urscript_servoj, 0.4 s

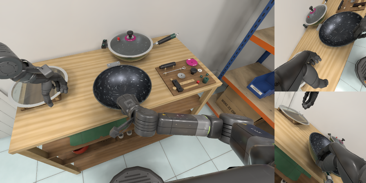R joints 36 29 -74 122 -8 -73 65, 394 -2 84, 32 12 -94, 89 32 34, 0, tips 18 41 124, 23 56 126, 6 49 123, -10 42 56, -22 41 51. L joints 68 59 -64 115 71 -82 32, 422 240 202, -25 9 -97, -91 33 26, 67, tips 15 -6 124, 21 -88 126, 4 -87 125, -12 -88 122, -27 -87 110. Torso joints 385. Base. Head -10 52. Camera 65 -12 630, 60 -11 -79, -17 -98 0
servoj([0.6234, 0.5138, -1.3002, 2.1367, -0.1309, -1.2786, 1.1298]) # right
rq_move(255) # right
set_thumb([0.018, 0.041, 0.124]) # right
set_index([0.023, 0.056, 0.126]) # right
set_middle([0.006, 0.049, 0.123]) # right
set_ring([-0.010, 0.042, 0.056]) # right
set_little([-0.022, 0.041, 0.051]) # right
servoj([1.1831, 1.0334, -1.1204, 2.0081, 1.2368, -1.4300, 0.5651]) # left
rq_move(78) # left
set_thumb([0.015, -0.006, 0.124]) # left
set_index([0.021, -0.088, 0.126]) # left
set_middle([0.004, -0.087, 0.125]) # left
set_ring([-0.012, -0.088, 0.122]) # left
set_little([-0.027, -0.087, 0.110]) # left
set_torso([0.385])
set_base([0.000, 0.000, 0.0000])
set_head([-0.1736, 0.9088])

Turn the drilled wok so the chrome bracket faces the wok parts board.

servoj([0.7673, 0.7099, -1.3381, 2.0873, 0.1594, -0.8442, 0.9373]) # right
rq_move(254) # right
set_thumb([0.014, 0.067, 0.111]) # right
set_index([0.020, 0.038, 0.118]) # right
set_middle([0.006, 0.045, 0.121]) # right
set_ring([-0.010, 0.043, 0.055]) # right
set_little([-0.022, 0.042, 0.051]) # right
servoj([1.1843, 1.0329, -1.1200, 2.0071, 1.2379, -1.4312, 0.5647]) # left
set_index([0.021, -0.088, 0.125]) # left
set_middle([0.004, -0.088, 0.125]) # left
set_little([-0.028, -0.090, 0.108]) # left
set_base([0.000, 0.000, 0.0002])
